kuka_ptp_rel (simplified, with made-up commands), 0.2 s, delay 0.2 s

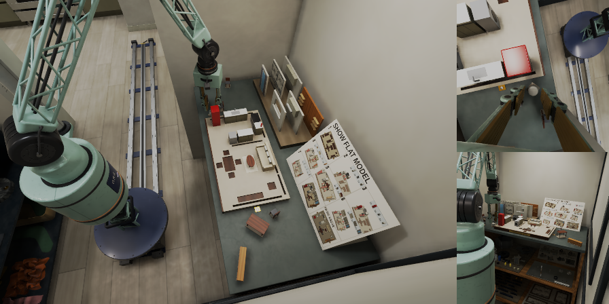R joints -20 40 115 0 25 135, 678 236 70, 0 0 -100, -91 43 0, 47. Torso joints 176. Base. Camera 540 -605 949, 14 52 -84, 96 -28 -1

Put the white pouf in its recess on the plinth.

PTP_REL {A1 -0.07, A2 1.25, A3 0.17, A4 0.01, A5 -1.43, A6 0.07}
